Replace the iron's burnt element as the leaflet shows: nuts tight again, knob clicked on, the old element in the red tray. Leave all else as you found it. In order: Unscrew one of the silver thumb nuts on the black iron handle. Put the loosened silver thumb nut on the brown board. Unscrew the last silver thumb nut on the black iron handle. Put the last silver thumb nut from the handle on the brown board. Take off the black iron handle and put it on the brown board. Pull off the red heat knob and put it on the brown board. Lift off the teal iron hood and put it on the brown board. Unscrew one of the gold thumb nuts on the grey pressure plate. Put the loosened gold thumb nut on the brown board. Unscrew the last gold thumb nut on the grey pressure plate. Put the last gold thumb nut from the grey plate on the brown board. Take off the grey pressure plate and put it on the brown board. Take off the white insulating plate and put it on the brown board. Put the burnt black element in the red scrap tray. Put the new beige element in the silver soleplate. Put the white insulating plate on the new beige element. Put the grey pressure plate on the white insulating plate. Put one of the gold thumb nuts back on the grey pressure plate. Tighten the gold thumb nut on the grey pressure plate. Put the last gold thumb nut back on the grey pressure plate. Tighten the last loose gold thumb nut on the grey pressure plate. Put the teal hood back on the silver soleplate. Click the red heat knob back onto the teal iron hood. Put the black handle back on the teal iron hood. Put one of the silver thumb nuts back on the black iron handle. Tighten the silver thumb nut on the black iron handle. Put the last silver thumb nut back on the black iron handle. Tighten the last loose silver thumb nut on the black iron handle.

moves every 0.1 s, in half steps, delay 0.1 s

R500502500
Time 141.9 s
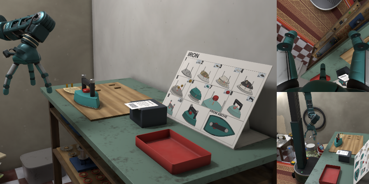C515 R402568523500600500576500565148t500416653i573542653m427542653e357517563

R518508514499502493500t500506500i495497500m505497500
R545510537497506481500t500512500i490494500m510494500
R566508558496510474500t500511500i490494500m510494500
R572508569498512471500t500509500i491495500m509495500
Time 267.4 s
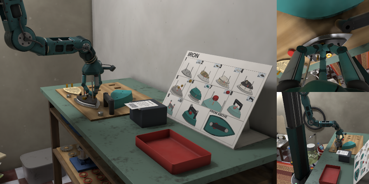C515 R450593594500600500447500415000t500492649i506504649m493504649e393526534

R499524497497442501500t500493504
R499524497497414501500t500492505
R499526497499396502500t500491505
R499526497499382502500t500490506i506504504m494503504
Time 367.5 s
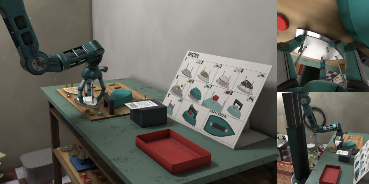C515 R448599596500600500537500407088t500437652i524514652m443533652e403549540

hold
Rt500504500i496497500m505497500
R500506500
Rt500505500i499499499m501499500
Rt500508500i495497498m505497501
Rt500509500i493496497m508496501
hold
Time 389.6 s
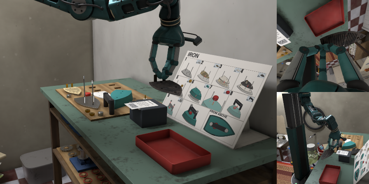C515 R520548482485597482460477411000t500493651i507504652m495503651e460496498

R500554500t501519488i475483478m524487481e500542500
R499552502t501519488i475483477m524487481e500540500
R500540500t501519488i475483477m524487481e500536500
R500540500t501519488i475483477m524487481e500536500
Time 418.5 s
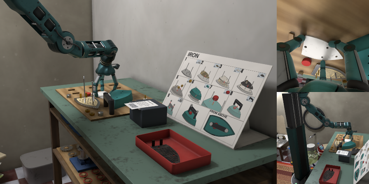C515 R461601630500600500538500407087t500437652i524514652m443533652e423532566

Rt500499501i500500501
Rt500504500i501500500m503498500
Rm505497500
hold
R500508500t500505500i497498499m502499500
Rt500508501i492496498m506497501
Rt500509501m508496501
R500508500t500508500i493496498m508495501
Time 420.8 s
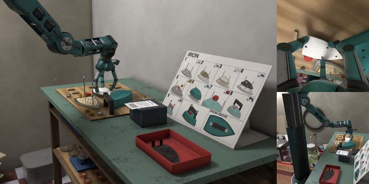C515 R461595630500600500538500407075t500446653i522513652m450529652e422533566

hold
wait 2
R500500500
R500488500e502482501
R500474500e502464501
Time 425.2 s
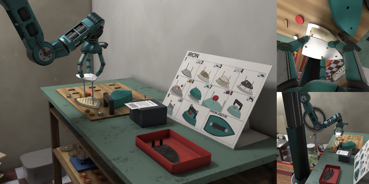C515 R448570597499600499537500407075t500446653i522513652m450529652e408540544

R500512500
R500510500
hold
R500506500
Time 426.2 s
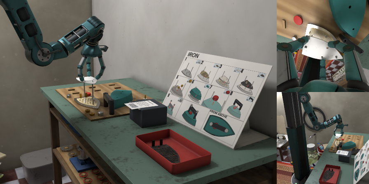C515 R448575597499600499537500407075t500446653i522513652m450529652e407541543

R500562500
R500560500
R500550500
R500536500
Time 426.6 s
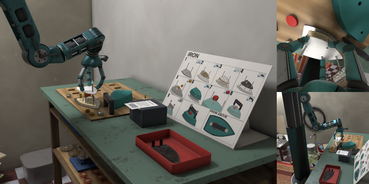C515 R448587597498600499537499407075t500446653i522513652m450529652e404542541

R500524500
R500518500
R500514500
R500516500
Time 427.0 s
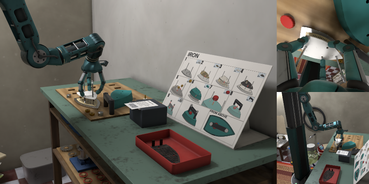C515 R448591597499600499537499407075t500446653i522513652m450529652e404542541

R500524500
R500532500
R500532500
R499528497
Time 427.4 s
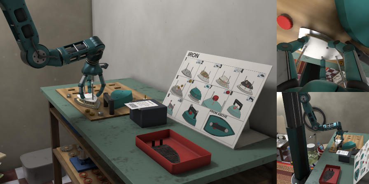C515 R448595597499600499537500407075t500446653i522513652m450529652e404542541

hold
R500510500
hold
hold
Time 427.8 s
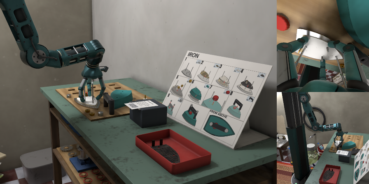C515 R448598597499600499537500407075t500446653i522513652m450529652e403542540

Rt500505500i491495496
Rt500501500i501501499m505497500
Rt500494500i520512502m498501500
Rt500488500i534519501m494504500
Rt500488500i532518500m492505500
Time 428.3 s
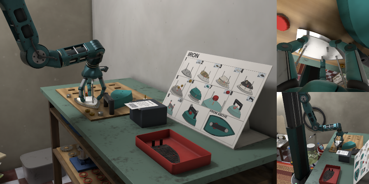C515 R448598597499600499537500407084t500443653i531518654m449529653e403542540

Rm494503500
hold
hold
hold
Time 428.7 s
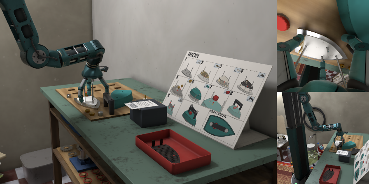C515 R448598597499600499537500407115t500434653i557533653m443533653e403542540

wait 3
R500502500
R500484500
R500468500
R500476500
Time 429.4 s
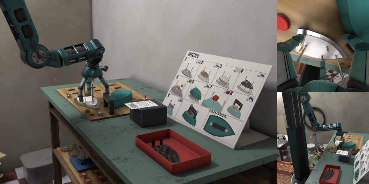C515 R448596597499600499537500407116t500434653i557533653m443533653e403542540

hold
R500504500
hold
R502500501500502500500t500504500i498499500m502499500
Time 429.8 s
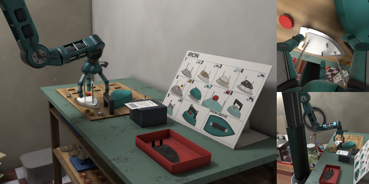C515 R448593597499600499537500407116t500434653i557533653m443533653e404542540

R507472499500514500500t500510500i493496500m507496500
R518444499501528498500t500512500i490494500m510494500
R545436498501538498500i490494500m510494500
R574448496500544500500t500505500i490494500m510494500
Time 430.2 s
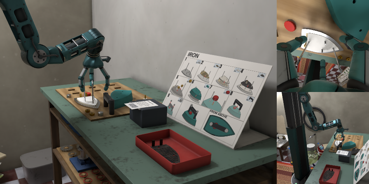C515 R451584597499600500524500403097t500444653i550529653m450529653e404542541

R596474495500546500500t500503500i490494500m510494500
R607502495500548500500t500504500i490494500m510494500
R612518495500546500500t500506500i490494500m510494500
R612522495499546497500t500511500i489494500m511494500
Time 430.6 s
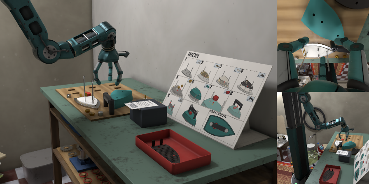C515 R471579595498600500491500400076t500449653i538522653m462522653e414538544

R608524493499546497500t500512500i489494500m511494500
R608524493499546497500t500512500i489494500m511494500
R605524494501544498500t500513500i494496500m509495500
R598522496502542496500t500513500i495497500m505497500
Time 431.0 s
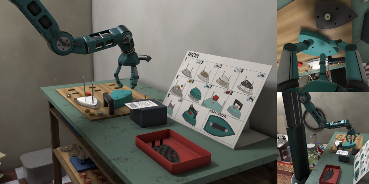C515 R493583594498600500459499409047t500463653i525515653m474515653e427531548

R583520495500536496500t500505499i493496498m506496498
R565516496499528497500t500517493i476486488m523486488
R538512499499516497500t500502499i498499499m502499499
Rt500513495i488493493m513493493
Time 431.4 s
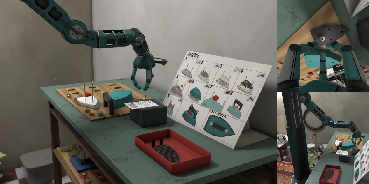C515 R509585593499600500439499421013t500479649i510506647m490506647e439521551

Rt500495504i512507506m488507506
Rt500496503
R500508500
R500516500e500510500
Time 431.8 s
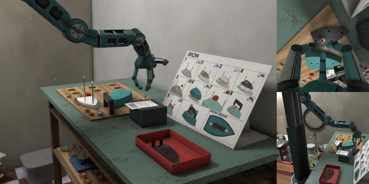C515 R510585593500600500438500422027t500477652i519511652m482511652e440519552

R500530500i501501500e500524500
R500538500e500536500
R500534500e500532500
R502520501e500518500
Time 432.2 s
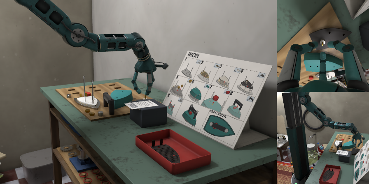C515 R510590593500600500438500421032t500476653i521512652m479512653e440523552

R500510500e500504500
hold
hold
hold
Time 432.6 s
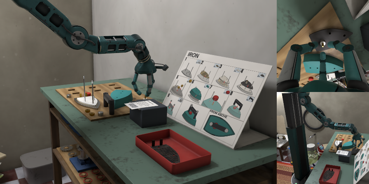C515 R510591593500600500438500421032t500476653i521512652m479512653e440526552

R500524500
R501542498
R503546499
R503536499500502500500
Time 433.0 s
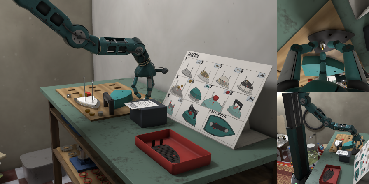C515 R510596593500600500438500421032t500476653i521512652m479512653e441525552

R500522500
hold
hold
R500508500
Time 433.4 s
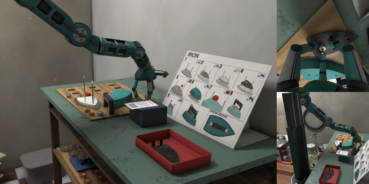C515 R510599593500600500437500422032t500476653i521512652m479512653e442523553

hold
hold
Rt500503500i498499500m503498500
Rt500505500i496498500m505497500
Rt500505500
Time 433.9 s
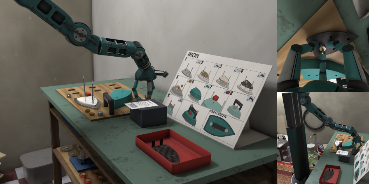C515 R510599593500600500438500422029t500477653i520512652m480512653e442523553

Rt500505500i496498500m505497500
Rt500505500i496498500m505497500
Rt500505500i496498500m505497500
Rt500501500i496498500m505497500
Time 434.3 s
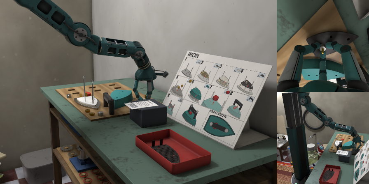C515 R510599593500600500437500422017t500483653i515509652m486508653e442523553

Ri496498500m501500500
Rt500508497i492495496m509495495
Rt500524487i474485481m527484480
Rt500536475i461477462m540477461
Rt500538470i458476455m543475453
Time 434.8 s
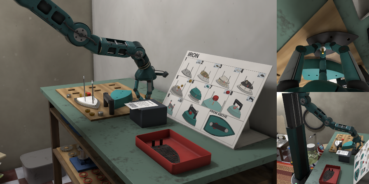C515 R510599593500600500438500422011t500486652i512507652m489507652e442523553

hold
R498504499496500498500t500537471i459476456m542476454
R500504500492500499500
R499502502490500498500
R499500502490500498500
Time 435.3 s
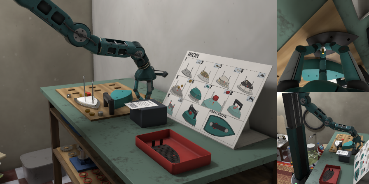C515 R510599593500600497438498422010t500487651i512507651m489506652e442523553

R499498502492500499500
R502494501492500499500
R502486501
R501476503
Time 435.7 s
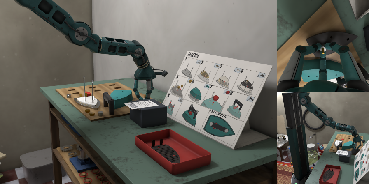C515 R510599593501600492438494422010t500487651i512507651m489506652e442522555

R500470500
R500468500
R500478500
hold
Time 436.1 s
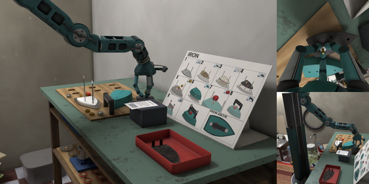C515 R510593593501600491437494422010t500487651i512507651m489506652e440524555

hold
hold
hold
hold
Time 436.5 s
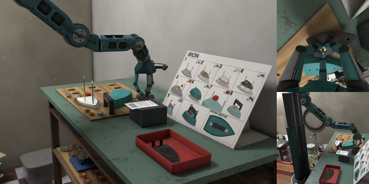C515 R510592593502600491438494422010t500487651i512507651m489506652e440524555

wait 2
R487470501500496500500
R469438501500490500500
R439428504500488500500
R413440503499486502500
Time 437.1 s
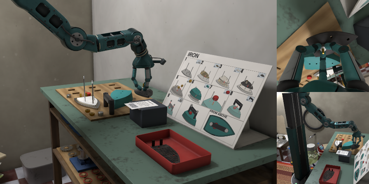C515 R507584594502600492441495419010t500487651i512507651m489506652e437527553

R395452504501486503500
R392460507501486503500
R390468506501486503500t500536472i459476455
R390468506501484503500
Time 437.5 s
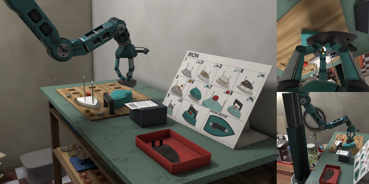C515 R486573595503600493449496414010t500487651i512507651m489506652e425537551

R388468505501484503500
R388468505499484502500
R388470505499486502500
R392472507501486503500
